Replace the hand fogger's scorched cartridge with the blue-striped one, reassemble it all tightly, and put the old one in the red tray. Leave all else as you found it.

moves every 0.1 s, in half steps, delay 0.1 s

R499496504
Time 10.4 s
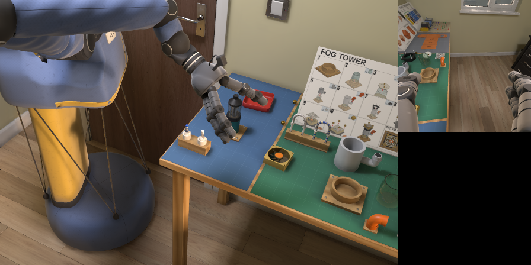C541 R535679470570550450442499418152t500408677i515590678m485590678e398600447

B499500496
B497501485
R495496502 B494501470
B490502455
B488502444
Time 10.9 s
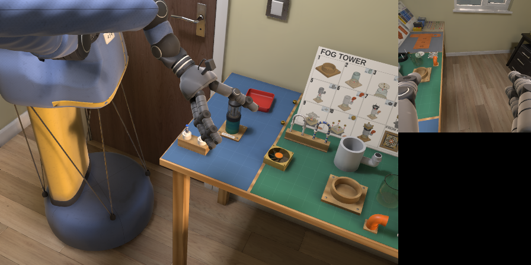C541 R520680459566551444436499424152t500408677i515590678m485590678e380600447

B486503435
B485503429
B484503427
B484503428
B485503433
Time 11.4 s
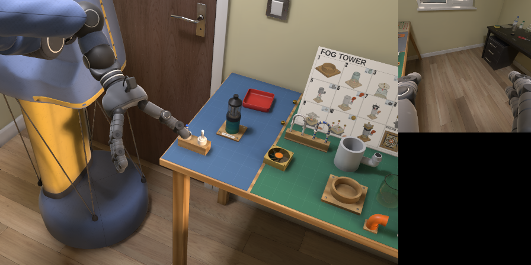C541 R466679434550550429418499442152t500408677i515590678m485590678e328600458

B487503441
B490502453
B493501467
B496501482
hold
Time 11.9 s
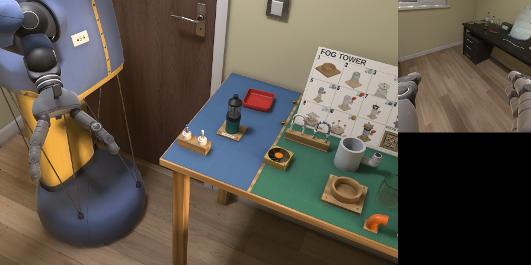C541 R431679427539550423411500455152t500408677i515590678m485590678e299600471

hold
hold
hold
hold
hold
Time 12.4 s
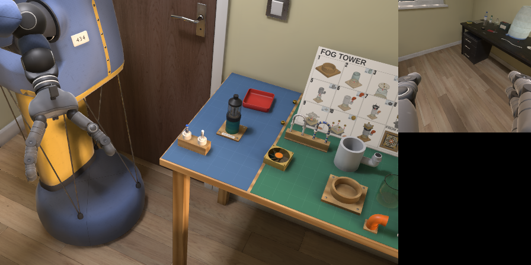C541 R431679427538550423410499455152t500408677i515590678m485590678e299600471

hold
hold
hold
R499496504501500498500
R497498503
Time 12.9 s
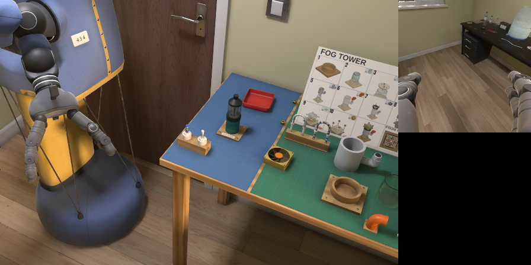C541 R431679427538551423411500455152t500408677i515590678m485590678e299600471

R497498501501502496500
R497500501504504495500
R496500500505504493500
R496500500505504493500
R494500500505504491500
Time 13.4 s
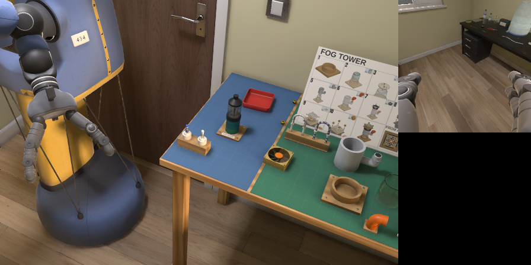C541 R431680426539551423409506458152t500408677i515590678m485590678e297603470

R496500500506504489500
R496502499507504488500
R496502499507504488500e472542489
R496504499507506488500
R496504500509506486500
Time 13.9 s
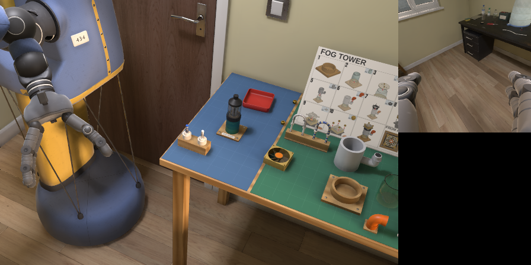C541 R429682425541552425409518463152t500408677i515590678m485590678e292610468

R497504501510506485500
R498504499511506483500
R502506501511506483500
R504508501513506482500
R505508504513506482500
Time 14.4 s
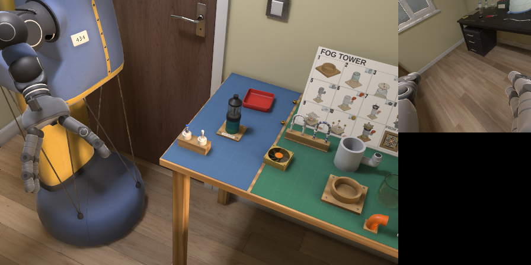C541 R430684424545553428412536471152t500408677i515590678m485590678e286622465

R509510505513506482500
R512508507514506480500
R514508508515504478500
R516510508517504478500e482586480
R522508510517504478500e491580479
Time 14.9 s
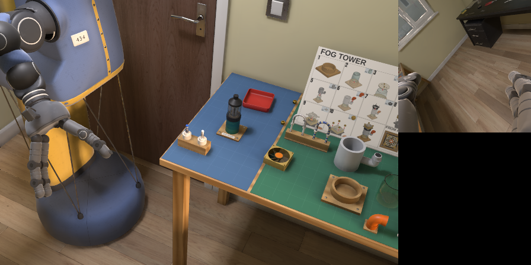C541 R433688425552553434419556481152t500408677i515590678m485590678e282638461

R527508512517504478500e497574480
R530506516517504478500e499572480
R533504519519502479500e501572481
R535504520519502479500e504566482
R538502523519502479500e511558483
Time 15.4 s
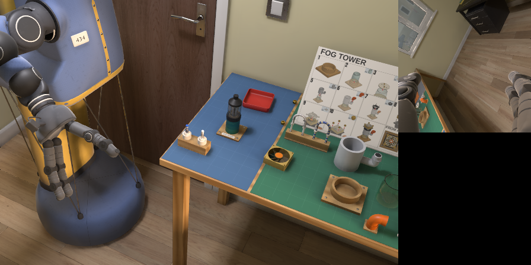C541 R441690428561553441432573495152t500408677i515590678m485590678e284657455

R541500526518500481500e512548485
R543498529517498483500e513538488
R542496531516496485500e512528490
R539496534513496488500e512524492
R538494536512494490500
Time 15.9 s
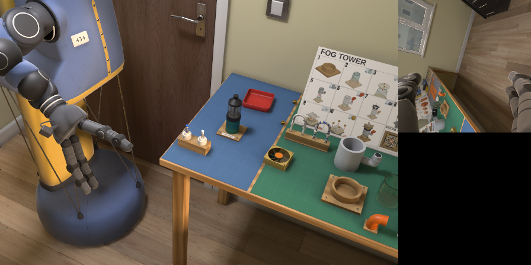C541 R451691435570551450444583506152t500408677i515590678m485590678e292672449

R537494537512494492500
R535492539512492492500e511510493
R534490541511492493500e508498495
R531488542508490495500e508496496
R531490544508490496500e513498494
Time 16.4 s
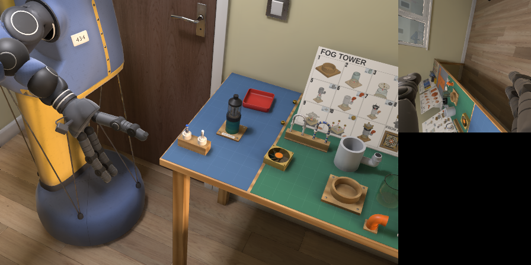C541 R461690445576551460449585511152t500408677i515590678m485590678e300679445

R528490545507490498500e514500492
R528486545507490498500
R528488545507488498500e513500494
R528486545505488498500e515500495
R525482546505490498500e515496493
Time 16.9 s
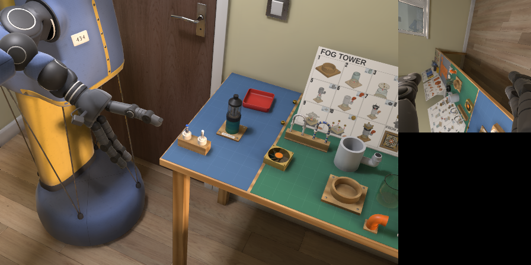C541 R468687456581552471449585511152t500408677i515590678m485590678e309682441

R525484546505490498500e517494496
R525482548504488500500e515496493
R523484547504488500500e519498494
R523482547504490500500e522494493
R522482545504490501500e522494491
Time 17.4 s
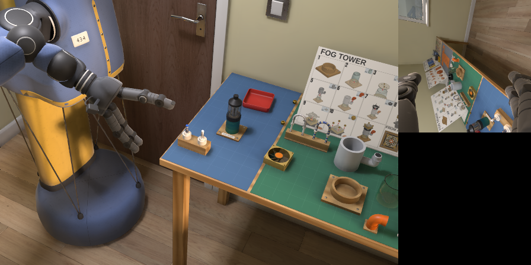C541 R475684468583552480449585510152t500408677i515590678m485590678e318682437

R520480544502490501500e519488494
R517484545502490501500e517490496
R517482545502490501500e519490494
R516484542501490503500e517488494
R515484540501490503500e517488496
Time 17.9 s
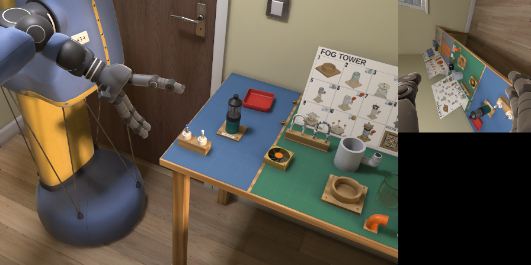C541 R480680479584553489447585507152t500408677i515590678m485590678e328678435

R513482539499490502500e514486497
R511484538499492502500
R510484536499492502500
R510486536499492502500
R509486533499494502500
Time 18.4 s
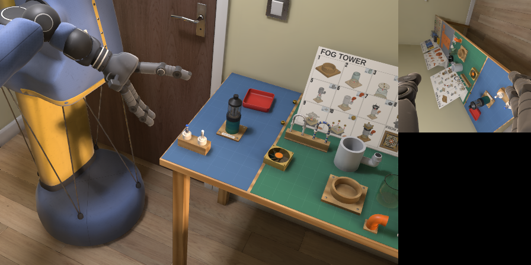C541 R483677488583555495445584502152t500408677i515590678m485590678e337676433

R507486533499494502500
R507486528499494502500
R505486527499494502500
R505488526499496502500e480460503
R504490523499496502500e474456505
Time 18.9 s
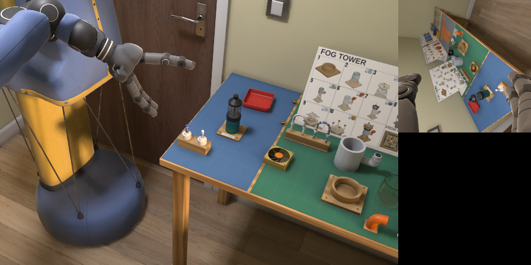C541 R485674494583556499444583499152t500408677i515590678m485590678e343672432

R502486524499496502500e488468504
R502488522499496502500e496486500
R502494518499496502500
R501492515
R501492513497498501500
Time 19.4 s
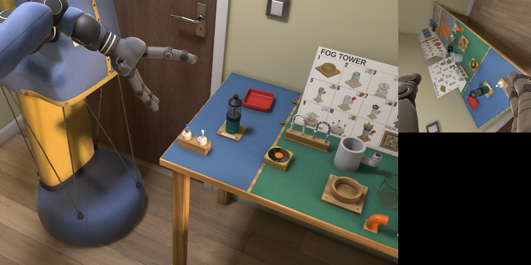C541 R486672499582557501443582497152t500408677i515590678m485590678e345666432

R501494513
R500494511499498502500e489498500
R499496508e484494503
R500496506e487498501
Re491504501
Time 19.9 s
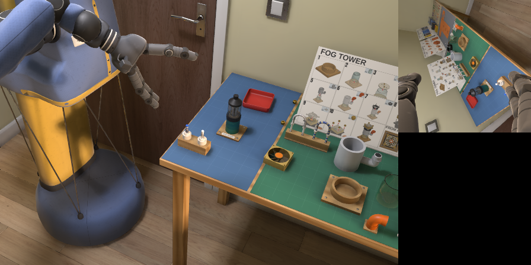C541 R486672501581558501442581496152t500408677i515590678m485590678e346664432

hold
hold
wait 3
R498496506
R497494507
hold
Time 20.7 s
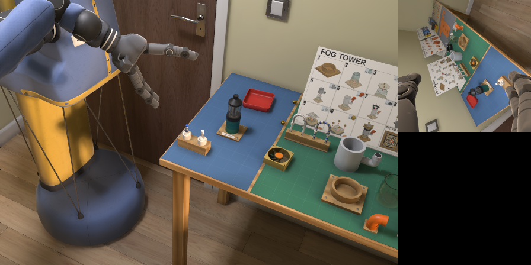C541 R486672501581558501442581496152t500408677i515590678m485590678e346664432

hold
hold
R507504509509506504500t500507500i500494500m500494500e497494501
R517512517519514507500t500512500i500488500m500488500e515480501
R532520529534526513500t500511500i500489500m500489500e549470501
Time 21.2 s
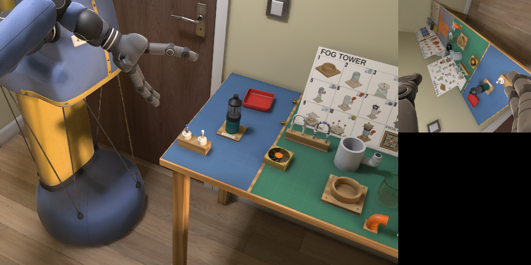C541 R487673502580560501440580504146t500415677i515584679m485584679e349661432

R543528540545538517500t500509499i500490499m500490499e571454503
R551536545552548522500t500507500i500489500m500489500e592452505
R553536548555552523500t500506500i500489500m500489500
R552538549557556524500t500506500i500488500m500488500
R550536549555560525500t500507500i500489500m500489500
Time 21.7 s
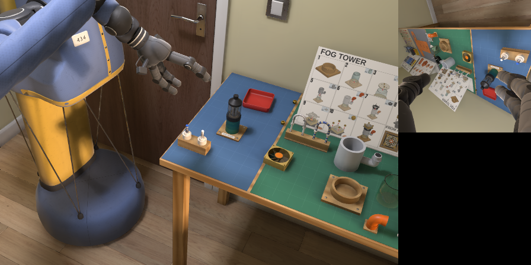C541 R500683513568573501443551564117t500427677i515567678m485567678e376650435

R550534549551564523500t500507500i500489500m500489500e612476525
R549532551548566525500t500508500i500488500m500488500e601462532
R549530552547568524500t500508500i500488500m500488500e591454536
R547528550545572523500t500509500i500488500m500488500e587452541
R547528550542576524500t500509500i500489500m500489500e586452545
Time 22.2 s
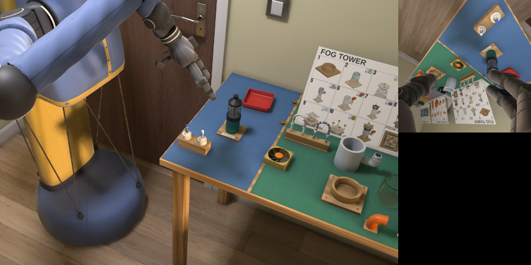C541 R513693525551586501491504600088t500439677i515549678m485549678e405639444

R547528552540576526500t500509500i500495500m500495500e579442551
R546524554536576524500t500509500i500495500m500495500e562414562
R543520550530576522500t500510500e548390571
R542516548528578521500t500500499i500498500m500498500e548398578
R543516550526584523500t500506499i500494499m500494499e571444574
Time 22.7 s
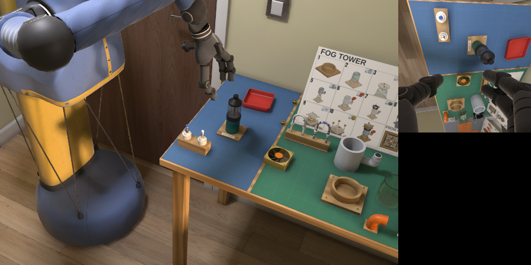C541 R525700538530595500561480577068t500451677i515542678m485542678e423615462

R546518554524590526500t500505500i500499500m500499500e585472575
R547518556521592525500t500505500e575444595
R546512554514590525500t500502500i500501500m500501500e557410615
R539504551509582521500t500502500i500502500m500502500e551426609
R531502542506570517500e554474578
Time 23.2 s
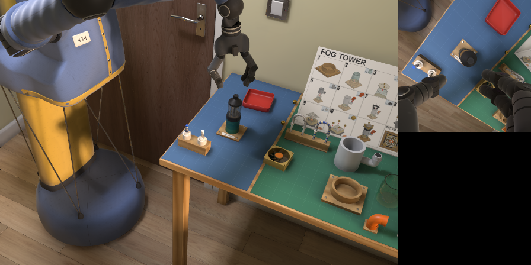C541 R537705552507600500600493503062t500456676i515541678m485541678e442598489

R524504528504552512500i500501500m500501500e542494552
R517504517501536509500e527488542
R508498512500518504500e513488528
R501496509
hold
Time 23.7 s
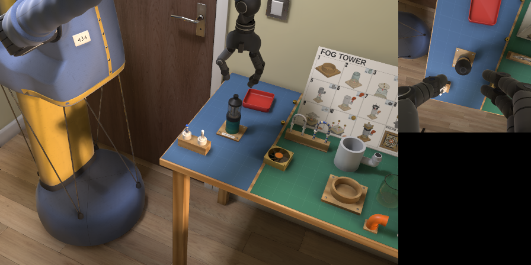C541 R541705556500600500597500474062t500457677i515541678m485541678e448595499

hold
hold
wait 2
R499498502
hold
hold
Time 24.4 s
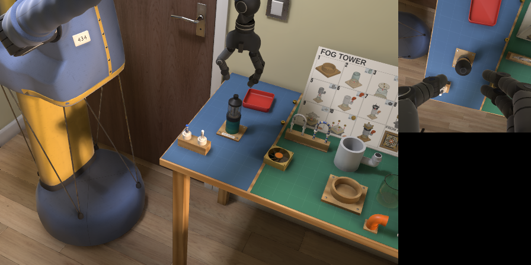C541 R541706556500600500597500475062t500457677i515541678m485541678e448595499

hold
R499520504500506500500t500502500i500499500m500499500
R497542503500510500500t500509499i500493499m500493499
R495558502500512500500t500503500i500497500m500497500
R495560502500512500500t500510498i500491499m500491499e518538486
R497560503500514500500t500498501i500501501m500501501e518536487
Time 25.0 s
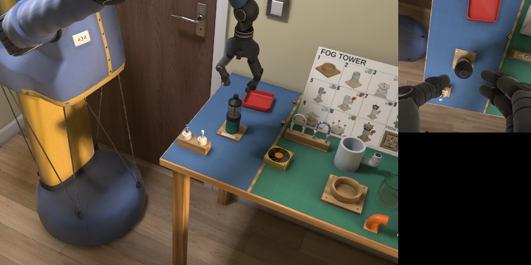C541 R540715556500600500595500468052t500462676i515537678m485537678e452602496

R497560503500514500500
R497554503498512499500t500495501
R497546503500512500500e518546481
R499540504501512498500e523580462
R499538502501510498500e528616449
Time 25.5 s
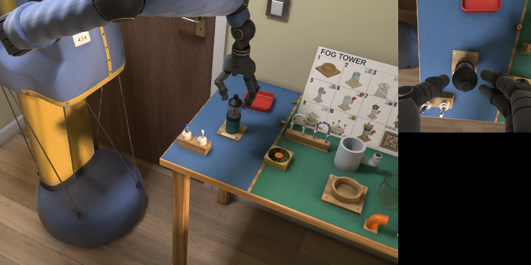C541 R540730556500600500590501457055t500461677i515538679m485538679e457615490

R500536500500508500500e532638450
R499524502500506500500e525610467
Re513554488
R498498506
R498498506497500501500
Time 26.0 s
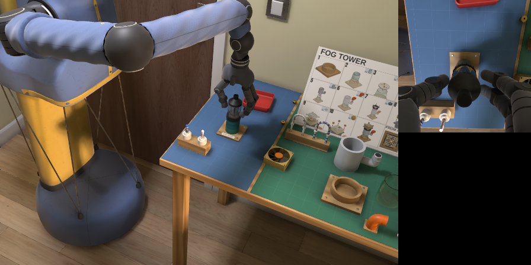C541 R540736555500600501588500452055t500460677i515538679m485538679e461635483

R499498502
Rt500501500i500498500m500498500
Rt500505500i500494500m500494500
hold
Rt500505500i500494500m500494500
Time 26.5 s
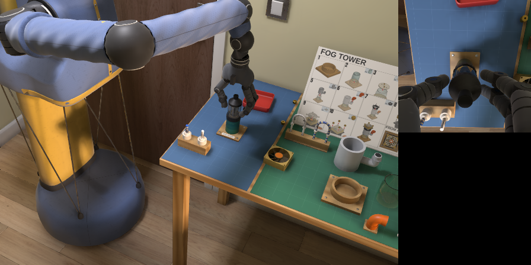C541 R540736555500600500588500452050t500463677i515535679m485535679e461635483

Rt500505500i500494500m500494500
Rt500505500i500494500m500494500
Rt500499500i500499500m500494500
Rt500505499i500496499m500496499
Rt500513496i500490497m500492497
Rt500520494i500485495m500487495
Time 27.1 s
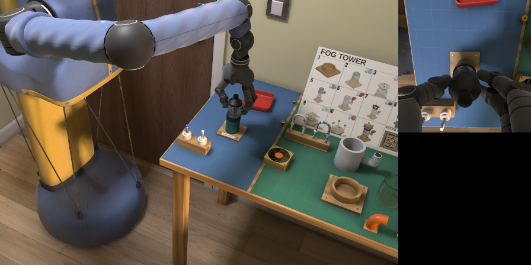C541 R540736556500600500588500452039t500467676i515530678m485528678e461635483

Rt500521493i500484495m500485495
R499498504500490500500i500484495e497488503
R499496504500472500500e495474509
R500496504498452499500
R500496504500432500500
R499496504500418500500
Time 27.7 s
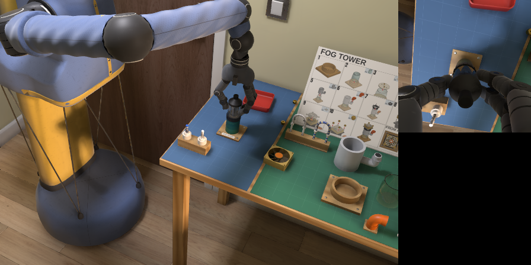C541 R540736556500600500598500482038t500468676i515529678m485528678e460630485

R499496502500406500500
R499496504498400499500e495476507
R499496504500398500500
R499496504500400500500e496474511
R499496504500400500500
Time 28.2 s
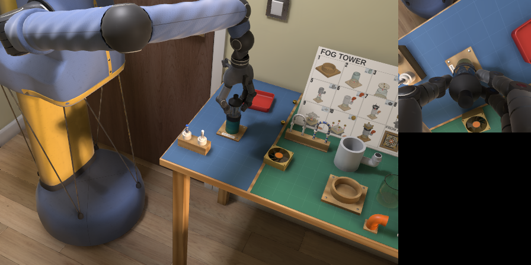C541 R540736555500600500575500566038t500468676i515529678m485528678e459624487

R499496504498400499500
R499496504498400499500e498472516
R499496504500400500500
R497496503500400500500e494470515
R497496503498400499500
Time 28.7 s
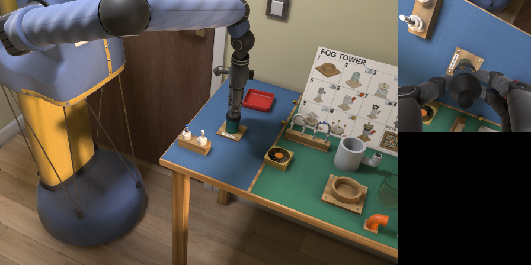C541 R540736556500600500491500600038t500468676i515529678m485528678e458615491

R497496503498400499500
R497496503498400499500e495470519
R497496503500400500500
R497496503500400500500e495468524
R497496501498400499500
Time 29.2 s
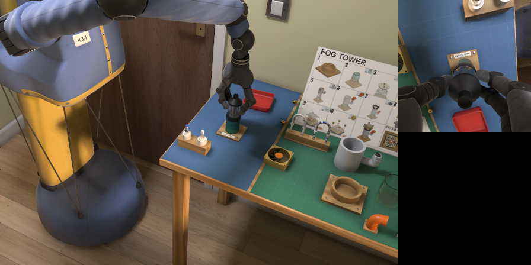C541 R540736556499600500415499552038t500468676i515529678m485528678e456607497

R497494501498400499500
R497496501498400499500e495468526
R499496502499400497500
R499494502499398497500
R500494500500396500500e496466535
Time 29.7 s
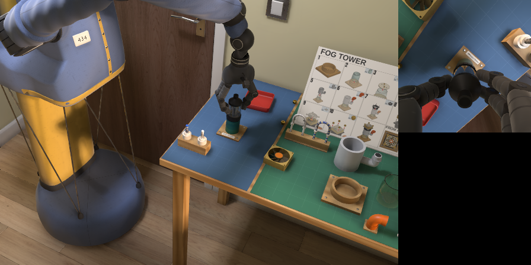C541 R540736556500600500407500462038t500468676i515529678m485528678e455598505

R500496500500396500500
R500494500499396497500
R500494500499394497500
R502496501498394499500e496468544
R502494501498396499500
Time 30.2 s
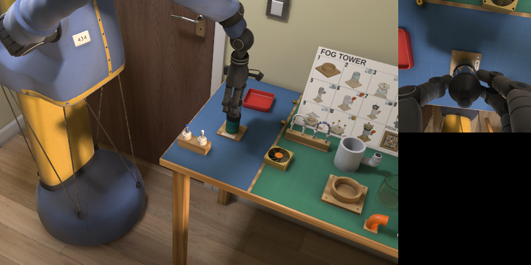C541 R540736556500600500480500402038t500467676i515529678m485528678e454588516

R501494503501396498500
R502494501501394498500e496472544
R501494503500394500500
R503494503498402499500
R503494503499414497500
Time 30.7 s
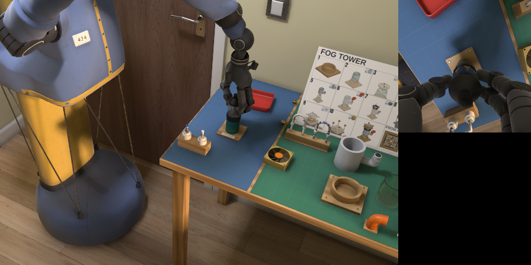C541 R540736555499600500569500427038t500467676i515529678m485528678e452580528

R503494503501432498500
R503494503500448500500e503490533
R502494505500468500500
hold
hold
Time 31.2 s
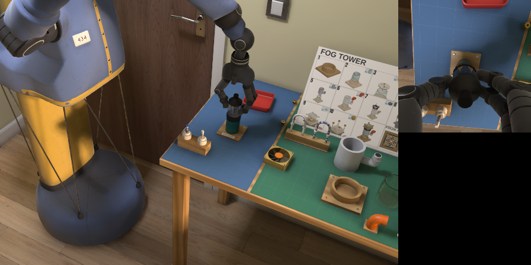C541 R540736555499600500592501461038t500467676i515529678m485528678e452577535

R499498502500500500500
hold
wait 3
R499498502
hold
hold
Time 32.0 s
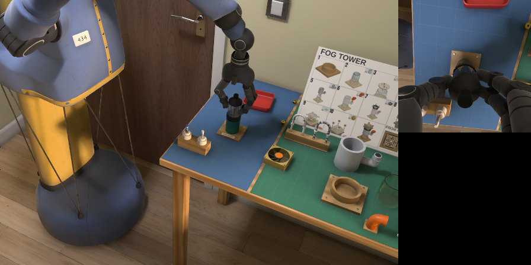C541 R540736555499600500592501461038t500468676i515529678m485528678e452577535

hold
R500496504500502500500t500512497i500490498m500491498
R500494504500504500500t500502500i500498500m500498500
R500494504499506497500t500499500i500501500m500501500
R500496504499508497500t500498500i500502500m500502500
R500496504500520500500t500497499i500504499m500504499
R501498503500538500500t500496500i500506500m500507500
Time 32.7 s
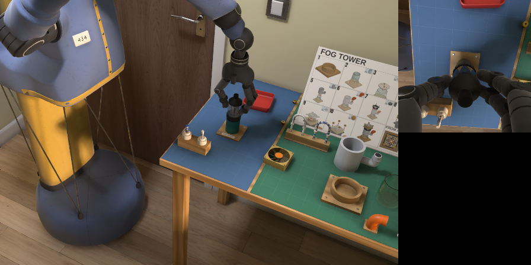C541 R540735555500600500590500455043t500465677i515531678m485530678e452577534

R499498502500556500500i500505500m500507500
R499498502502572501500t500499500m500505500e509542426
R499498502502588501500m500502500e512566394
R498500499500600500500
R499498502499604502500
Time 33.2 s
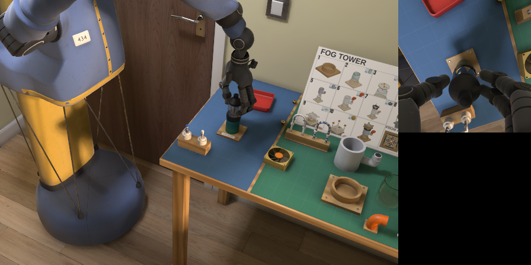C541 R540735555500600501545501410052t500462676i515536678m485537678e453588515

R499496508499604502500
R498498506500604500500
R499500502500604500500
R500500500502604501500
R499500502500604500500e511538470
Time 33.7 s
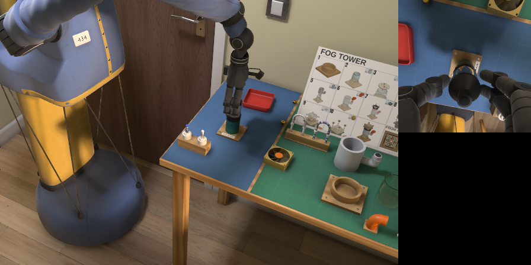C541 R540735555500600500451500413052t500462676i515536678m485537678e454598504

R499498502499602502500
R499496504499600502500
R500498504500600500500e509536476
R499500502500600500500
R499498502502600501500
